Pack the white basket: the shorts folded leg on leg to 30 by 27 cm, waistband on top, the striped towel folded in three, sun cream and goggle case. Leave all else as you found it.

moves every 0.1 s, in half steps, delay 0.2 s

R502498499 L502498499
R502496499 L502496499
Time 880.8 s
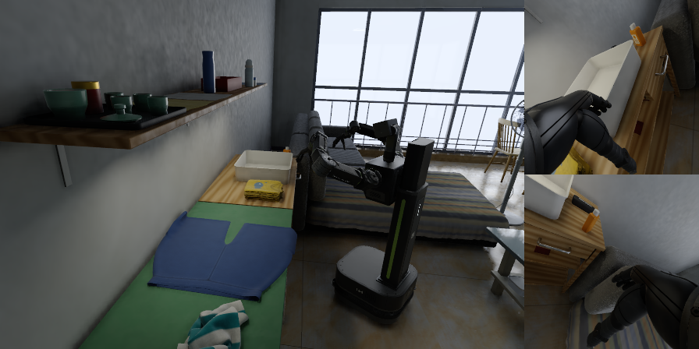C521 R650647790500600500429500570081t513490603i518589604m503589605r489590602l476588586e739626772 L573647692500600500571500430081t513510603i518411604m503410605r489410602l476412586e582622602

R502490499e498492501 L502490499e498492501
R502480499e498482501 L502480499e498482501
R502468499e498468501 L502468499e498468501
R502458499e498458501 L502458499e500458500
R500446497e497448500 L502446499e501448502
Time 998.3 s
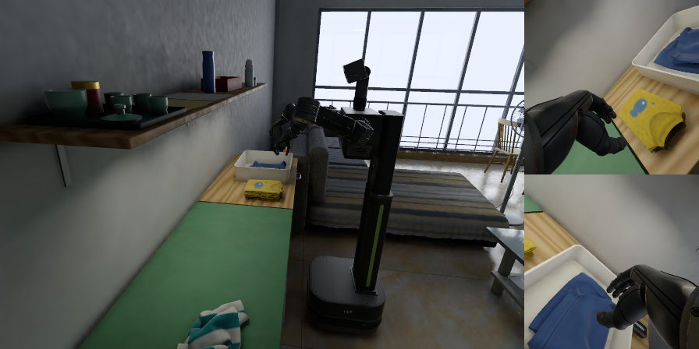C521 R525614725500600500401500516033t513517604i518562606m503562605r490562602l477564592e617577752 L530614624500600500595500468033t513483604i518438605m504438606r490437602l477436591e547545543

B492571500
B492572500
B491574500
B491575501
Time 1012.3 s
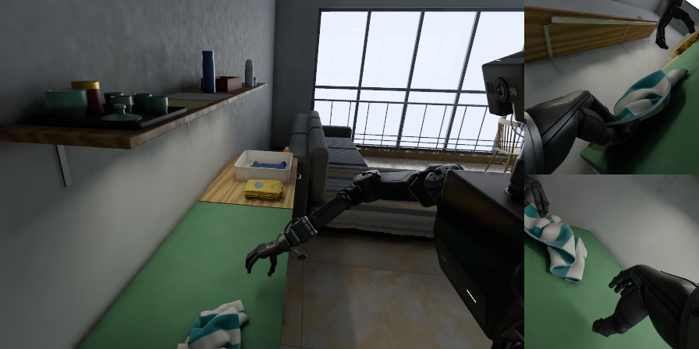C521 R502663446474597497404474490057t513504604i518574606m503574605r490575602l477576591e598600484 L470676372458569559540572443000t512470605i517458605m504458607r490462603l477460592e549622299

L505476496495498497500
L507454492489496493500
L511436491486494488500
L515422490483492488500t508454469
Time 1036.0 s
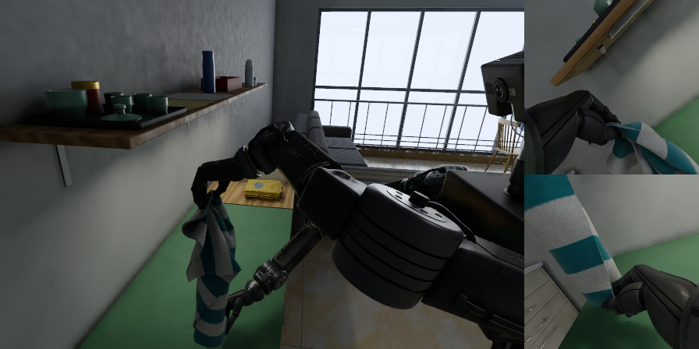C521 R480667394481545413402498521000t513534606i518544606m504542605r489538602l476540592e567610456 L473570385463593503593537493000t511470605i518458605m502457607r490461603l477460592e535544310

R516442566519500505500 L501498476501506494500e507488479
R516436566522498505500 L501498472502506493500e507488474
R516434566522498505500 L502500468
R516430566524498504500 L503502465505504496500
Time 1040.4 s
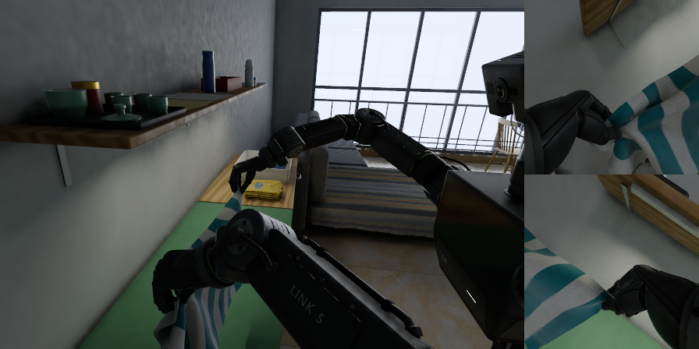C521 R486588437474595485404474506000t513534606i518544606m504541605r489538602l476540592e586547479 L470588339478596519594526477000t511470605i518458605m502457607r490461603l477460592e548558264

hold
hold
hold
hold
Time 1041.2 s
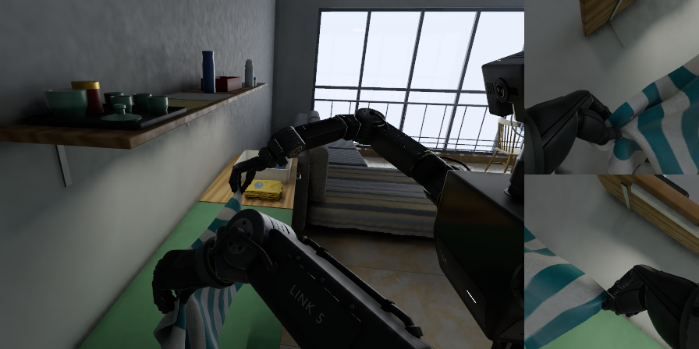C521 R486588437474595485404474506000t513534606i518544606m504541605r489538602l476540592e586547479 L470588339478596519594526477000t511470605i518458605m502457607r490461603l477460592e548558264

Lt506465483i497519491m502513493
Lt504473489i498514494m501510495
Lt503478492i498512495m501509496
Lt503480494i499510496m502508496
L503498498t503482495i499509497
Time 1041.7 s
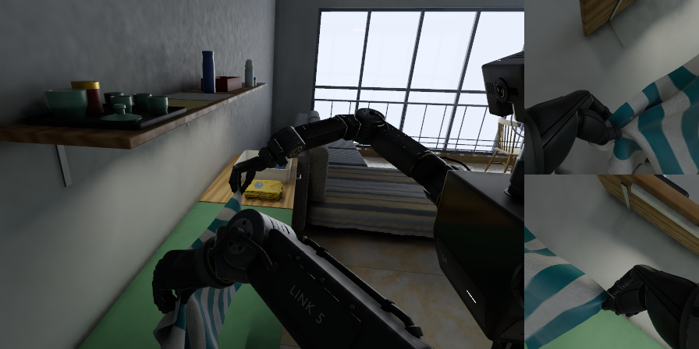C521 R486588437474595485404474506000t513534606i518544606m504541605r489538602l476540592e586547479 L470588339478596519594526477001t511471606i518459605m502458607r490461603l477460592e548558264

L502498496t502484495i499508497m501507497
L501498492i498507497
L500498487t502485496e503494498
L500498484t502486496m500506497
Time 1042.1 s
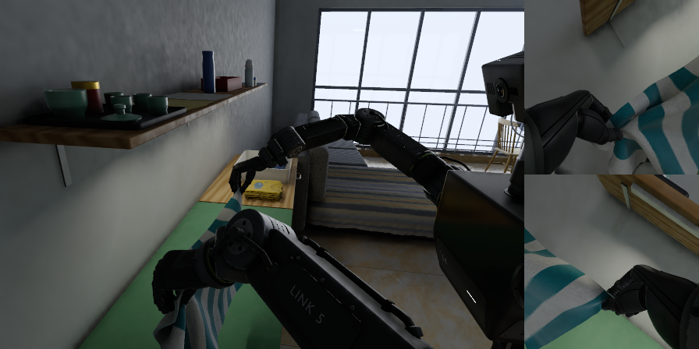C521 R486588437474595485404474506000t513534606i518544606m504541605r489538602l476540592e586547479 L470588339478596519594526477002t512472606i518459605m504458607r490462603l477460592e548558264

L501498482i499506498
L501498482i499505498
L501498482t502486496
L499498483
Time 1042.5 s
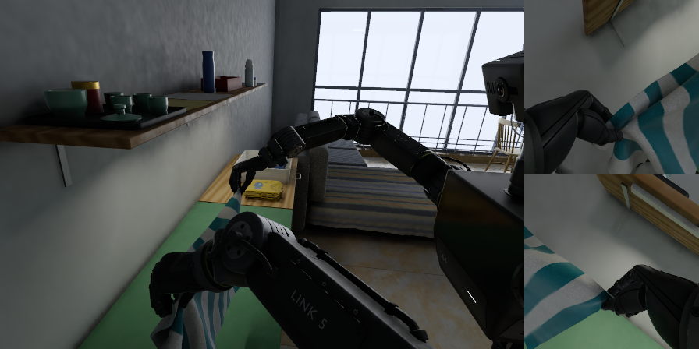C521 R486588437474595485404474506000t513534606i518544606m504541605r489538602l476540592e586547479 L470588337478596520594526477002t511473606i518459605m503458607r490462603l477460592e549558263

hold
hold
hold
Lt502487497
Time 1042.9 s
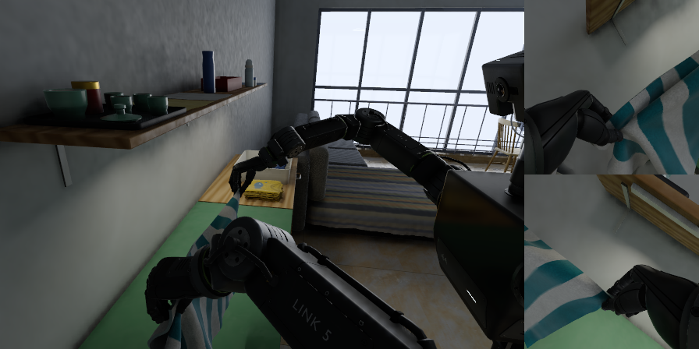C521 R486588437474595485404474506000t513534606i518544606m504541605r489538602l476540592e586547479 L470588334478596520594526477002t511474606i518459605m503458607r490462603l477460592e550558262

hold
hold
hold
hold
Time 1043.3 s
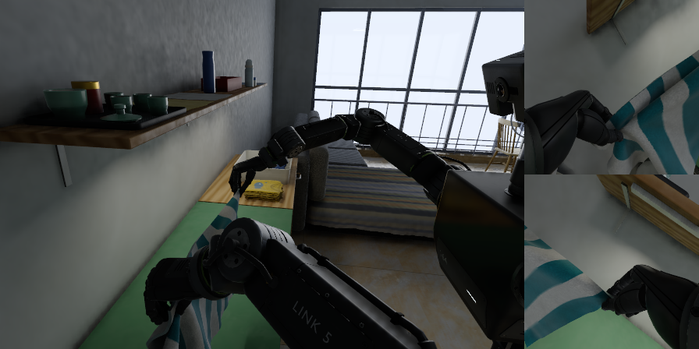C521 R486588437474595485404474506000t513534606i518544606m504541605r489538602l476540592e586547479 L469588334478596519594526477002t511474606i518459605m503458607r490462603l477460592e550558262

hold
hold
hold
hold
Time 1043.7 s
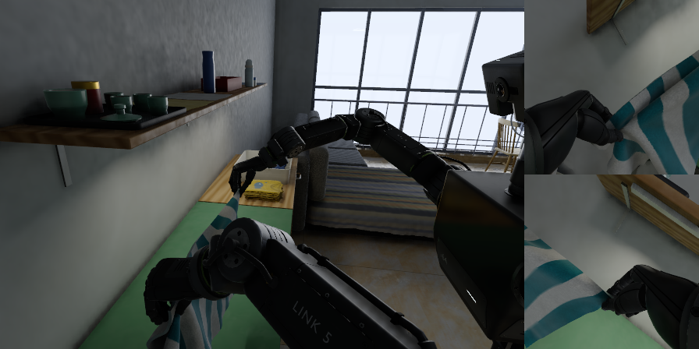C521 R486588437474595485404474506000t513534606i518544606m504541605r489538602l476540592e586547479 L469588334478596519594526477002t511474606i518459605m503458607r490462603l477460592e550558262

hold
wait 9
B500499500
B502494500
B504487500
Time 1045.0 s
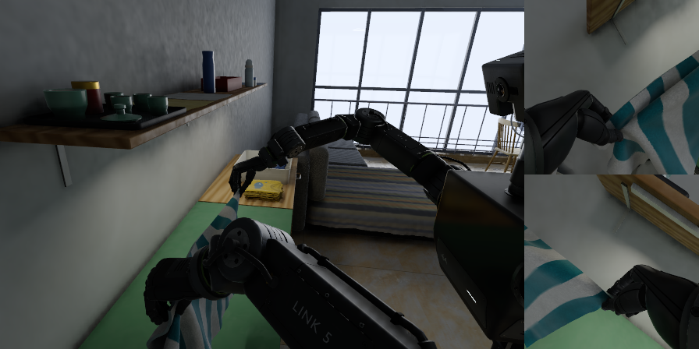C521 R486588437474595485404474506000t513534606i518544606m504541605r489538602l476540592e586547479 L469588334478596519594526477002t511474606i518459605m503458607r490462603l477460592e550558262

B506478500
B508470499
L503498508 B510463499
B512457499
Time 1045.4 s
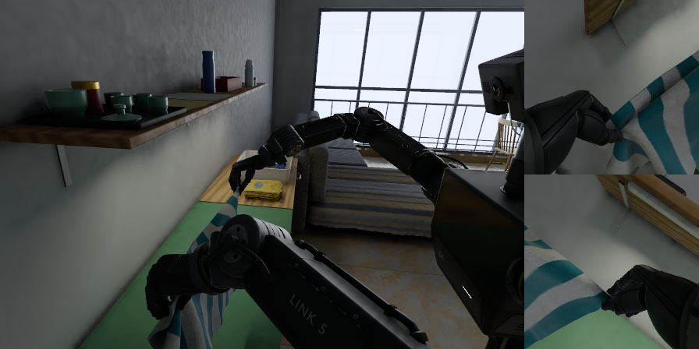C521 R485588439474595485404474506000t513534606i518544606m504541605r489538602l476540592e585547484 L469588336478596520594526477002t511474606i518459605m503458607r490462603l477460592e549558267

B514451499
B515445499
B516440498
B518435498
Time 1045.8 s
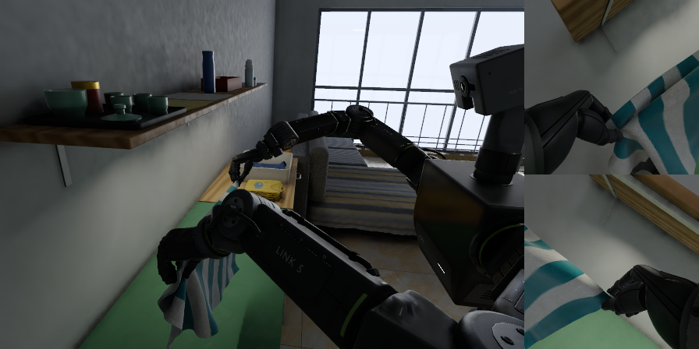C521 R483588459474595485404474506000t513534606i518544606m504541605r489538602l476540592e583547502 L466588357478596520594526477002t511474606i518459605m503458607r490462603l477460592e547558285

B519432498
B519430499
B519429499
B520427499
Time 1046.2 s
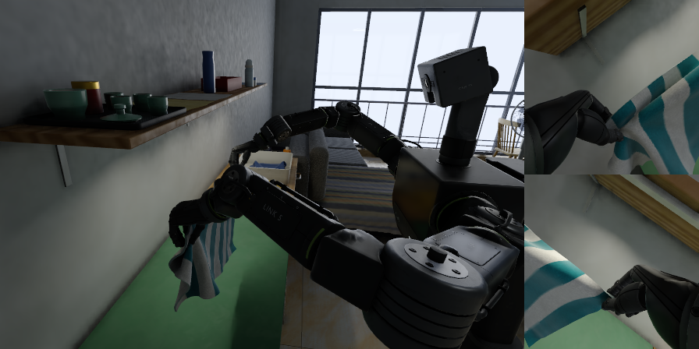C521 R480588487474595485404474507000t513534606i518544606m504541605r489538602l476540592e580547529 L463588384479596520594526476002t511474606i518459605m503458607r490462603l477460592e543558312

B520427498
B520429498
B519431498
B518433499
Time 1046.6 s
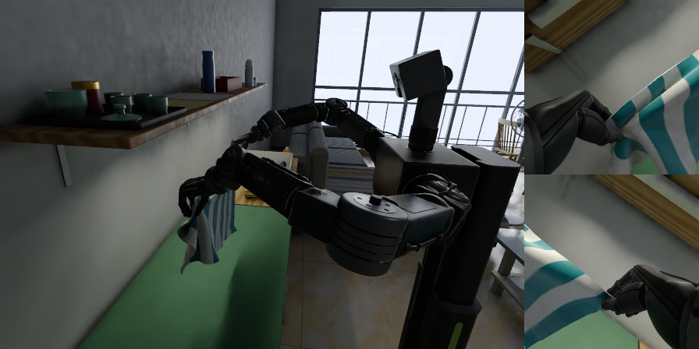C521 R477588518474595485404474507000t513534606i518544606m504541605r489538602l476540592e577547559 L459588415479596520594526476002t511474606i518459605m503458607r490462603l477460592e539558342

B517437499
B516442499
B515447498
B513452499
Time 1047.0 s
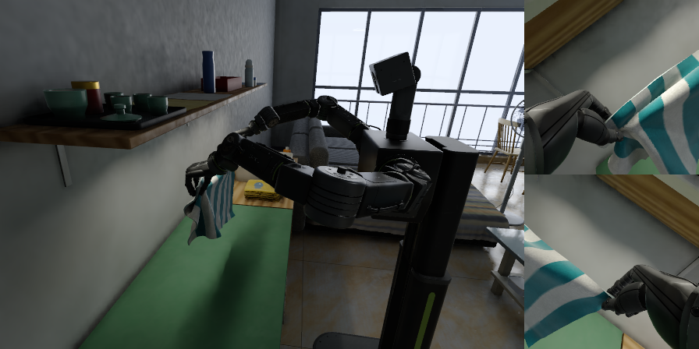C521 R473588547474595485404474507000t513534606i518544606m504541605r489538602l476540592e574547588 L456588445479596520594526476002t511474606i518459605m503458607r490462603l477460592e535558371

B512459499
B510466499
B508473499
B505481500
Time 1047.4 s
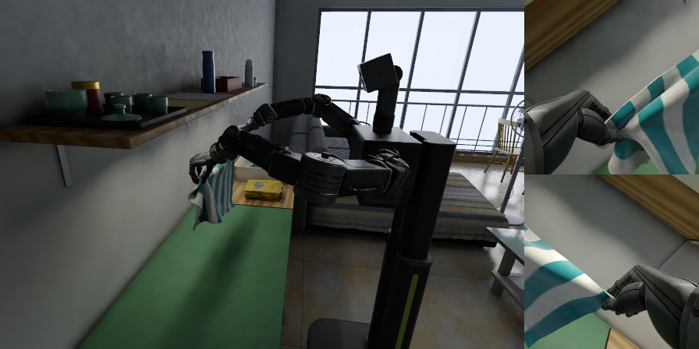C521 R471588568474595485404474508000t513534606i518544606m504541605r489538602l476540592e572547609 L453588466479596520593526475002t511474606i518459605m503458607r490462603l477460592e533558392

B503489500
hold
hold
hold
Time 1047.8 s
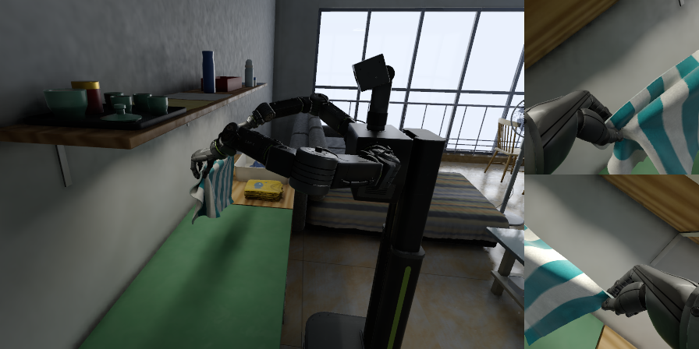C521 R470588577474595485404474508000t513534606i518544606m504541605r489538602l476540592e571547617 L452588475479596520593526475002t511474606i518459605m503458607r490462603l477460592e531558400

hold
hold
hold
hold
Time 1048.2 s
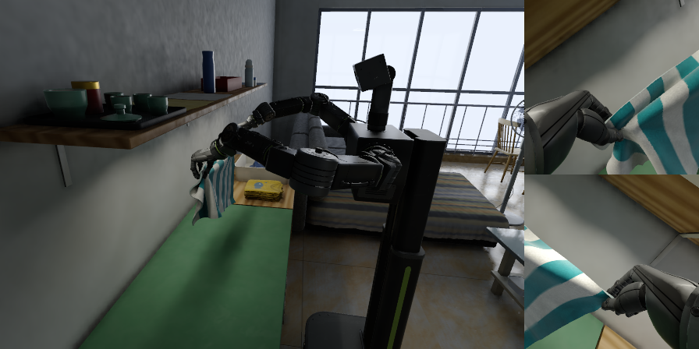C521 R470588576473595485404474508000t513534606i518544606m504541605r489538602l476540592e571547618 L452588474479596520593526475002t511474606i518459605m503458607r490462603l477460592e531558401

hold
hold
hold
hold
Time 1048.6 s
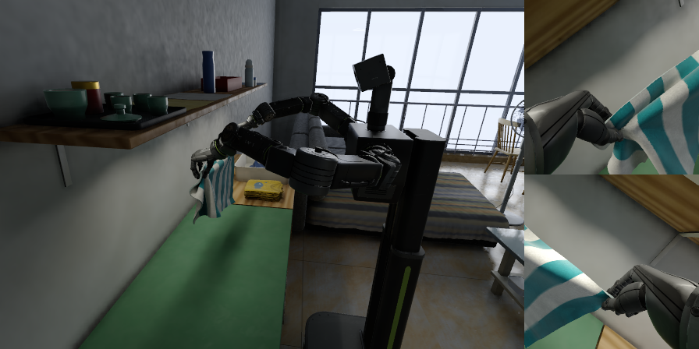C521 R470588577474595485404474508000t513534606i518544606m504541605r489538602l476540592e571547618 L452588475479596520593526475002t511474606i518459605m503458607r490462603l477460592e531558401

hold
hold
hold
hold
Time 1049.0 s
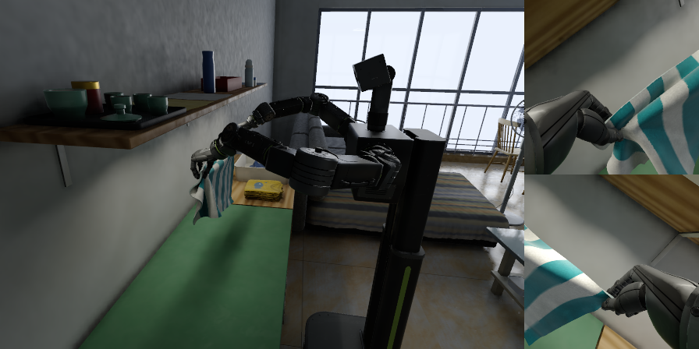C521 R470588577473595485404474508000t513534606i518544606m504541605r489538602l476540592e571547618 L452588475479596520593526475002t511474606i518459605m503458607r490462603l477460592e531558401

hold
hold
hold
hold
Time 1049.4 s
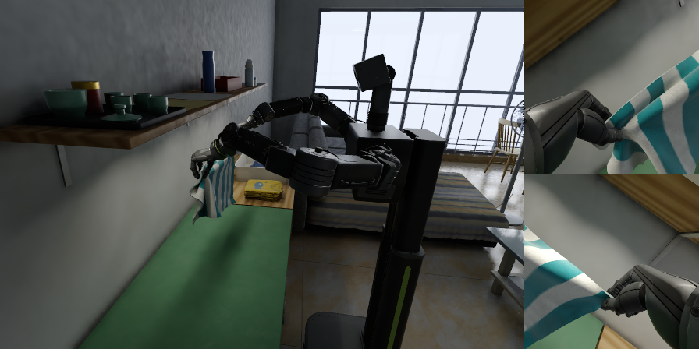C521 R470588577473595485404474508000t513534606i518544606m504541605r489538602l476540592e571547618 L452588475479596520593526475002t511474606i518459605m503458607r490462603l477460592e531558401

hold
hold
hold
hold
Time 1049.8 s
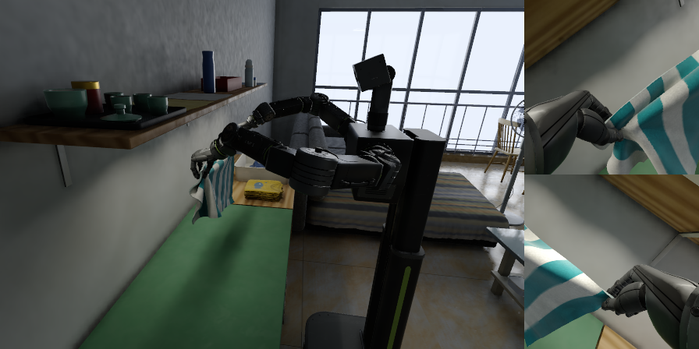C521 R470588577473595485404474508000t513534606i518544606m504541605r489538602l476540592e571547618 L452588475479596520593526475002t511474606i518459605m503458607r490462603l477460592e531558401

hold
hold
hold
hold
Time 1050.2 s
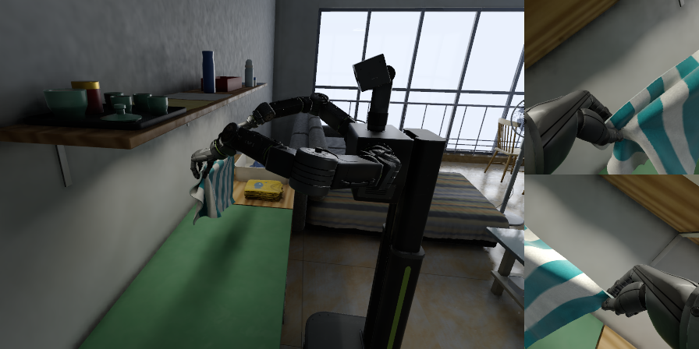C521 R470588577474595485404474508000t513534606i518544606m504541605r489538602l476540592e571547618 L452588475479596520593526475002t511474606i518459605m503458607r490462603l477460592e531558401

hold
hold
hold
hold
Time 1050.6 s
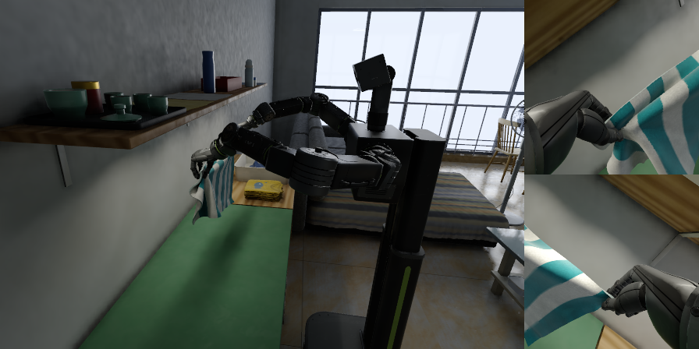C521 R470588577474595485404474508000t513534606i518544606m504541605r489538602l476540592e571547618 L452588475479596520593526475002t511474606i518459605m503458607r490462603l477460592e531558401

hold
hold
hold
hold
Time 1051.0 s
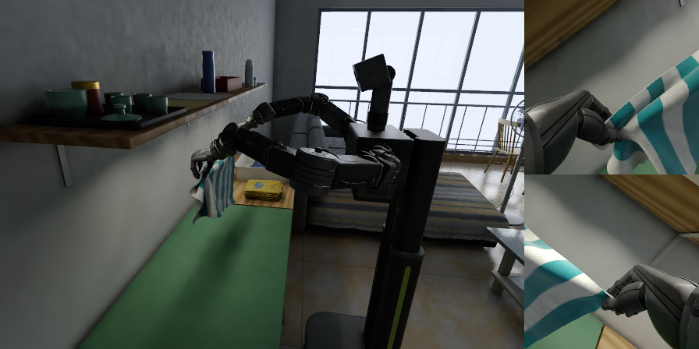C521 R470588577473595485404474508000t513534606i518544606m504541605r489538602l476540592e571547618 L452588475479596520593526475002t511474606i518459605m503458607r490462603l477460592e531558401

hold
hold
R497502500 L496508501t503476492i499510496m501508496
R488508501 L490522503501500502500t505462482i497518491m502512493
R476516501500500503500 L477544506t508451468i495525485m502516490
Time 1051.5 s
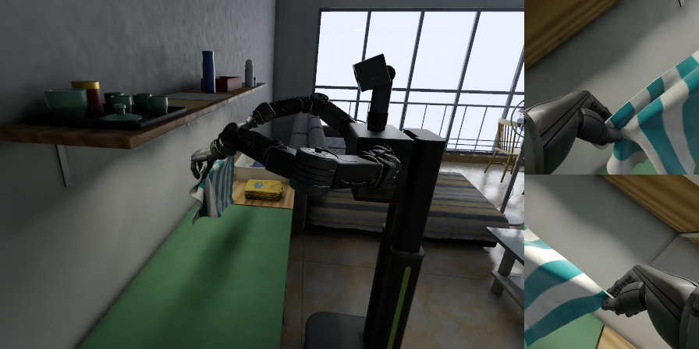C521 R470588577473595485404474508000t513534606i518544606m504541605r489538602l476540592e571547618 L452588475479596520593526475002t511474606i518459605m503458607r490462603l477460592e531558401

R464524503501498504500 L465564507501500504500t508451467
R457530503501498507500 L457578511502498506500i495525484m503516490
R452532504501498507500 L455582510501498507500
R454532506501500507500 L455584510501498507500
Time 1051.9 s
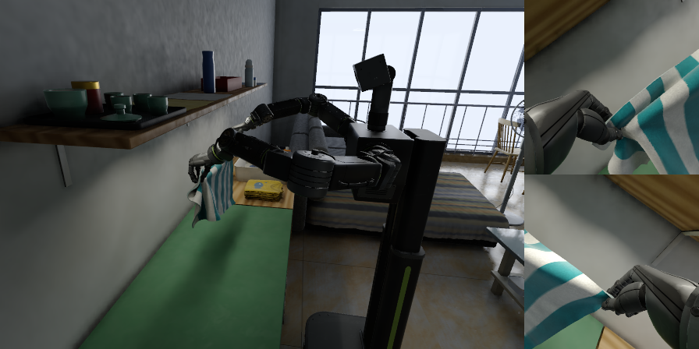C521 R467590577473595485404474508000t513534606i518544606m504541605r489538602l476540592e569547616 L449594475478595520593527475000t512471606i518460605m503459607r490462603l477460592e529560402

R454532506501500507500 L455584510501500507500e472538535
R454532506501500507500 L453586511502500506500e473542537
R452530504501500507500 L453586511502498506500e471544541
R452532504501500507500 L453586511502498506500e473544544
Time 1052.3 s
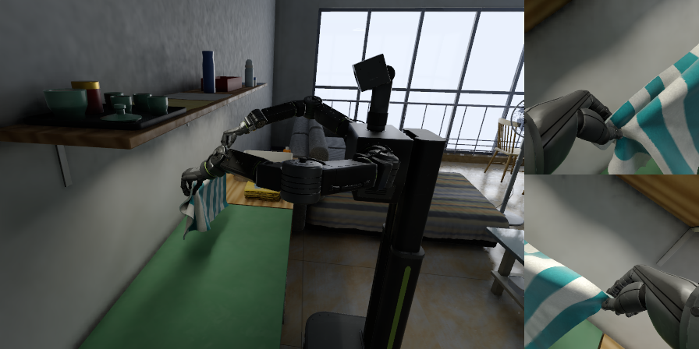C521 R459596578470594485405471507000t513534606i518544606m504541605r489538602l476540592e563550614 L441607477475595520593529476000t512471606i518459605m503459607r490462603l477460592e525567406

R455532505 L455582510502498506500
R462526504499498506500 L462570510502498506500
R472516504 L472552507
R486510501 L485532504501500504500
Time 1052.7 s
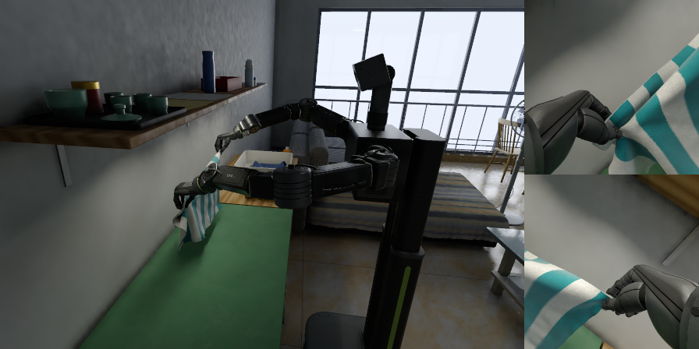C521 R451601579467593485406468507000t513534606i518544606m504541605r489538602l476540592e557553611 L433620479473594521592532477000t512471606i518459605m503459607r490462603l477460592e521573413

hold
L500504500500500503500
R502498499501502502500
hold
